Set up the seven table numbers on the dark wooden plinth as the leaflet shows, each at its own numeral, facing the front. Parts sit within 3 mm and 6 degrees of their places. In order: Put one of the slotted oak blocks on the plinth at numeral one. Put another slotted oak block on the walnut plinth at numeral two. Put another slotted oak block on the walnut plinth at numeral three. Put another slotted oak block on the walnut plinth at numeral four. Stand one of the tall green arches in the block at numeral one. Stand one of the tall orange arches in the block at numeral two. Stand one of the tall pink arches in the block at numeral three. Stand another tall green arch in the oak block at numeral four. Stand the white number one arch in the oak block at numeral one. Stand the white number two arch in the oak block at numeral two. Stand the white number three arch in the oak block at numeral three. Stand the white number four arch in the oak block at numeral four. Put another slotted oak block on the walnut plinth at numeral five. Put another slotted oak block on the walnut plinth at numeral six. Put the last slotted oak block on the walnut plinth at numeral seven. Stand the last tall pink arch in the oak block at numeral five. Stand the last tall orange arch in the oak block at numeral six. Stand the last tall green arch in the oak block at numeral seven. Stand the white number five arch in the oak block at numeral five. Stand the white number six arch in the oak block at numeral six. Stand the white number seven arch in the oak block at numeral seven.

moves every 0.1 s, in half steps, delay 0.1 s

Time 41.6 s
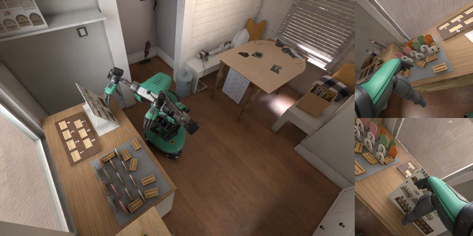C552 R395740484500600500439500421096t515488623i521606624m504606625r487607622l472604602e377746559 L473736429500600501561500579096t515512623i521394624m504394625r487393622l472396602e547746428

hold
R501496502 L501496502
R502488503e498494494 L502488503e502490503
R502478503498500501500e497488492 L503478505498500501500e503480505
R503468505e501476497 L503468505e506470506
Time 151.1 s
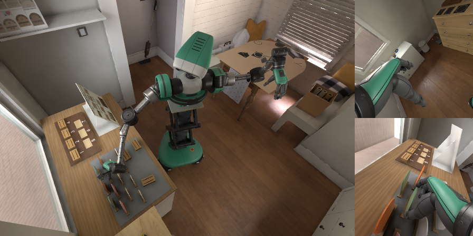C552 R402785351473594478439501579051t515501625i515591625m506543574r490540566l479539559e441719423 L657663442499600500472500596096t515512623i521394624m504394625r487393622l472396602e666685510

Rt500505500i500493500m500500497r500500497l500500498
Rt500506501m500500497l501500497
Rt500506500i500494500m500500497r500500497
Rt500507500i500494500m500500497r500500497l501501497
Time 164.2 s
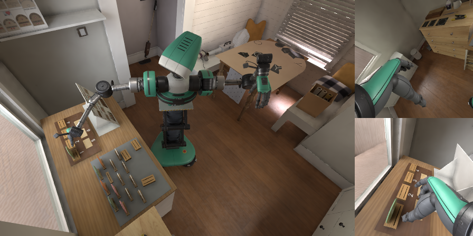C552 R332767403471594480445501584063t515494624i515600625m506543574r490540566l479539560e394701466 L626662424500600500487500599096t515512623i521394624m504394625r487393622l472396602e646685489

B527539533
B530544536
B529543535
B525537531
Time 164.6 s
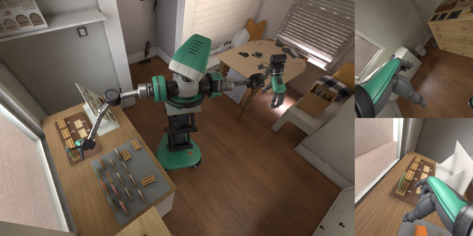C552 R356767381473594478439500579063t515494624i515600625m506543574r490540566l479539560e415701446 L647662425499600500479500598096t515512623i521394624m504394625r487393622l472396602e664685492

R490502507 B518526523
B509513511
hold
hold
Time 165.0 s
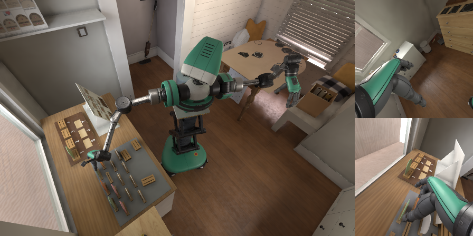C552 R383765360474594476433500574063t515494624i515600625m506543574r490540566l479539560e431702433 L671663428498600500471499596096t515512623i521394624m504394625r487393622l472396602e676685496

R494504501499500498500
hold
hold
hold
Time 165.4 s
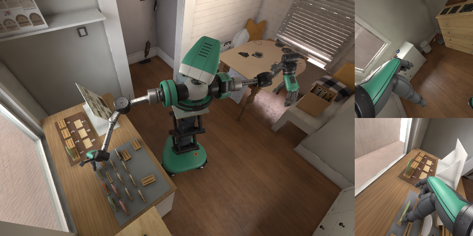C552 R381767361475594476433501574063t515494624i515600625m506543574r490540566l479539560e431701433 L668662428499600500471500596096t515512623i521394624m504394625r487393622l472396602e676685496

hold
hold
R501506515500502500500
R506510530500504500500
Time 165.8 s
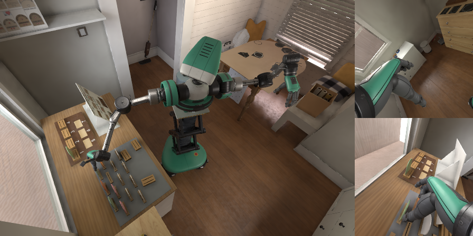C552 R382766361474594476433501574063t515494624i515600625m506543574r490540566l479539560e431701433 L669663428499600500471500596096t515512623i521394624m504394625r487393622l472396602e676685496

R511516550500508500500
R514524565500510500500
R511532559500508500500
R508538543502506499500
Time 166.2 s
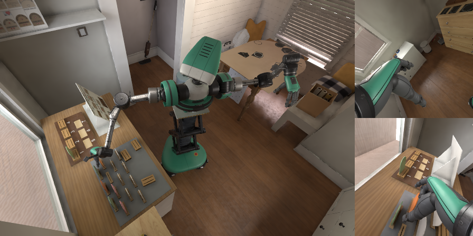C552 R383770371473593477437501577063t515494624i515600625m506543574r490540566l479539560e429696439 L669663428499600500471500596096t515512623i521394624m504394625r487393622l472396602e676685496

R504534522
R501524506
R500512500
R502504499
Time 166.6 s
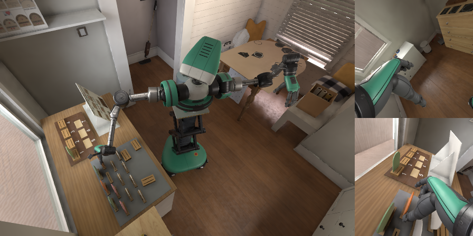C552 R384777377472594478439500579063t515494624i515600625m506543574r490540566l479539560e428696441 L668663428499600500471500596096t515512623i521394624m504394625r487393622l472396602e676685496

hold
R500500500
hold
hold
hold
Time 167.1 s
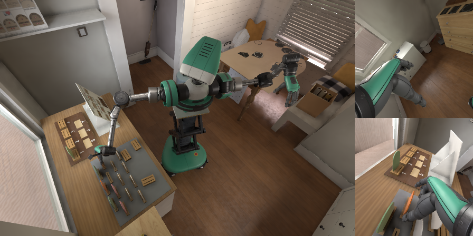C552 R384778376473594479439500579063t515494624i515600625m506543574r490540566l479539560e428696440 L668663428499600500471500596096t515512623i521394624m504394625r487393622l472396602e676685496

hold
hold
R502500499
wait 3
R498512501
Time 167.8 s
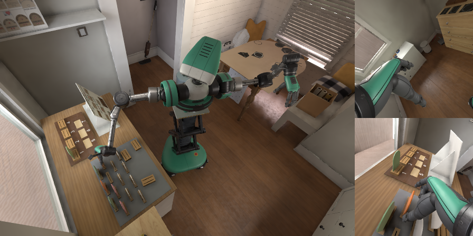C552 R385778376473594479439500579063t515494624i515600625m506543574r490540566l479539560e429696440 L668663428499600500471500596096t515512623i521394624m504394625r487393622l472396602e676685496

R496526502497500499500
R498530501
R500528500
R500520500
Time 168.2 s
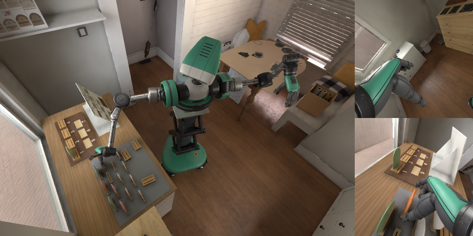C552 R384782376473594477439501579063t515494624i515600625m506543574r490540566l479539560e429697439 L668663428499600500471500596096t515512623i521394624m504394625r487393622l472396602e676685496

R500512500
hold
hold
Rt500504500i500497500
